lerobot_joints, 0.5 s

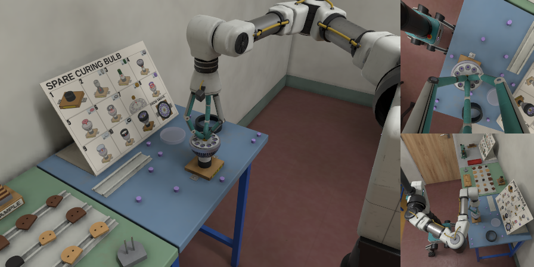R joints 102 42 -90 125 96 -91 90, 496 -98 122, 0 0 -100, 99 -12 0, 3, tips 0 -7 198, 7 4 198, -7 4 198. Torso joints 284. Base. Camera 100 528 644, 45 -69 -57, -83 -55 0
{"j1.pos": 101.6, "j2.pos": 42.2, "j3.pos": -90.0, "j4.pos": 125.4, "j5.pos": 96.1, "j6.pos": -90.8, "j7.pos": 90.3, "grip.pos": 2, "thumb_x.pos": 0.0, "thumb_y.pos": -6.8, "thumb_z.pos": 197.8, "index_x.pos": 7.2, "index_y.pos": 4.5, "index_z.pos": 198.1, "middle_x.pos": -6.7, "middle_y.pos": 4.3, "middle_z.pos": 198.3, "t1.pos": 284.2, "forward.pos": 0.0, "left.pos": 0.0, "turn_left.pos": 0.0}

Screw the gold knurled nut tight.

{"j1.pos": 100.5, "j2.pos": 41.9, "j3.pos": -90.9, "j4.pos": 125.1, "j5.pos": 94.5, "j6.pos": -90.2, "j7.pos": 109.9, "grip.pos": 7, "thumb_x.pos": 0.0, "thumb_y.pos": 7.4, "thumb_z.pos": 191.9, "index_x.pos": -12.8, "index_y.pos": -7.5, "index_z.pos": 188.2, "middle_x.pos": 13.3, "middle_y.pos": -7.7, "middle_z.pos": 188.3, "t1.pos": 283.6, "forward.pos": 0.1, "left.pos": 0.0, "turn_left.pos": 0.0}
